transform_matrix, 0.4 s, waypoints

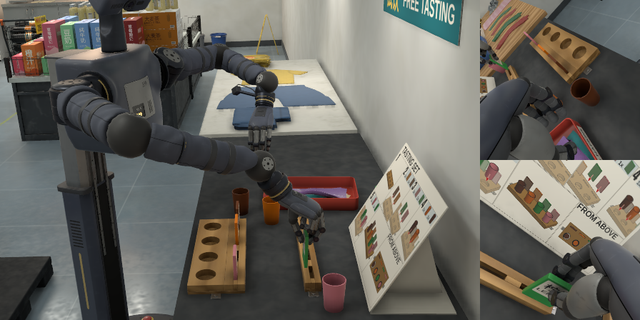R 656 -152 120, 0 0 -100, 94 33 0, 3, tips 15 39 124, 24 56 125, 7 57 125, -11 43 56, -22 42 51. L 362 274 179, 0 0 -100, -14 99 0, 34, tips 15 -22 124, 21 -71 125, 4 -71 125, -12 -72 122, -28 -73 109. Base. Camera 1020 -1343 785, -38 86 -35, 92 39 -4
right matrix: -0.334 0.943 0.002 0.656 0.943 0.334 0.001 -0.152 0.001 0.002 -1.000 0.120; gripper: 0.003; thumb: 0.015 0.039 0.124; index: 0.024 0.056 0.125; middle: 0.007 0.057 0.125; ring: -0.011 0.043 0.056; little: -0.022 0.042 0.051
left matrix: -0.990 -0.138 -0.005 0.362 -0.138 0.990 0.001 0.274 0.004 0.002 -1.000 0.179; gripper: 0.034; thumb: 0.015 -0.022 0.124; index: 0.021 -0.071 0.125; middle: 0.004 -0.071 0.125; ring: -0.012 -0.072 0.122; little: -0.028 -0.073 0.109
base: 0.000 0.000 0.000

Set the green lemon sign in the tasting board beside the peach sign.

right matrix: -0.335 0.942 0.004 0.497 0.942 0.335 0.000 -0.126 -0.001 0.004 -1.000 0.123; gripper: 0.000; thumb: 0.017 0.055 0.118; index: 0.022 0.047 0.122; middle: 0.006 0.049 0.121; ring: -0.011 0.044 0.055
left matrix: -0.990 -0.138 -0.004 0.362 -0.138 0.990 0.001 0.274 0.004 0.002 -1.000 0.179; thumb: 0.015 -0.023 0.124; ring: -0.012 -0.071 0.122; little: -0.028 -0.074 0.109
